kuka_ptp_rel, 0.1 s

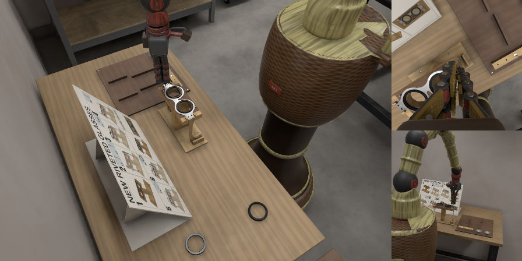R joints 21 22 31 95 0 32 13, 544 -192 180, 0 0 -100, -55 -83 0, 1. Torso joints 415. Base. Camera 860 465 858, -34 -49 -80, -83 56 1

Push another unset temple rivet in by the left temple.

PTP_REL {A1 0.00, A2 0.04, A3 0.03, A4 -0.01, A5 0.00, A6 -0.06, A7 0.00}
GRIP(0.0)
